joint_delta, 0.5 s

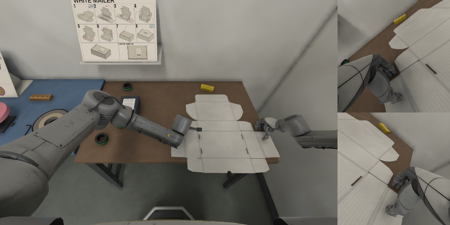R joints 46 70 -105 70 -10 -2 119, 575 -545 20, -11 0 -99, 99 -1 -11, 59, tips 12 13 134, 25 88 135, 6 89 135, -11 89 131. L joints 65 13 -109 82 30 -62 114, 578 -76 20, -11 -1 -99, -99 0 11, 59, tips 12 -13 134, 24 -87 136, 6 -89 135, -11 -90 132. Torso joints 886. Base. Head 0 52. Camera 129 -3 779, 62 0 -78, 0 -100 0

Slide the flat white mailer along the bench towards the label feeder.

R553501422589472421566501t500500500i501502501m500499500r500500500 L490551492565472489517501t500500500i501497500m501500500r500500500 T501 E500500
